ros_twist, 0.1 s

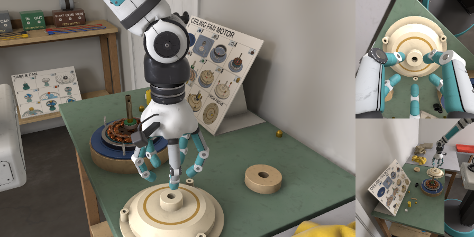R 414 -145 123, 0 0 -100, 28 96 0, 63, tips 0 -42 147, 36 -12 146, 22 31 146, -23 31 146, -37 -12 146. Base. Camera 197 -640 511, 38 80 -46, 90 -43 -1

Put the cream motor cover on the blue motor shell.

twist: {linear: {x: 0.001, y: 0.004, z: -0.148}, angular: {x: 0.00, y: 0.00, z: 0.00}}
gripper: {position: 0.066}
thumb: {thumb_x: 0.000, thumb_y: 0.000, thumb_z: 0.000}
index: {index_x: 0.000, index_y: 0.000, index_z: 0.000}
middle: {middle_x: 0.004, middle_y: 0.009, middle_z: 0.001}
ring: {ring_x: 0.000, ring_y: 0.000, ring_z: 0.000}
little: {little_x: 0.000, little_y: 0.000, little_z: 0.000}
cmd_vel: {linear: {x: 0.000, y: 0.000}, angular: {z: 0.00}}
